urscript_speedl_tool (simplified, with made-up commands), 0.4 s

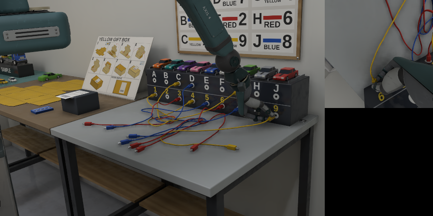R 319 372 1084, 87 48 -11, -38 80 47, 0, tips 15 36 124, 16 58 126, 7 45 62. Base. Camera 407, -2 28 96, 100 7 0

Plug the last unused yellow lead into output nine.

speedl(in_tool([-0.019, -0.001, 0.012, -0.02, 0.01, -0.01]), a=5)
rq_move(255)
set_thumb([0.000, 0.000, 0.000])
set_index([0.000, 0.000, 0.000])
set_middle([0.000, 0.000, 0.000])
set_base([0.000, 0.000, 0.000])
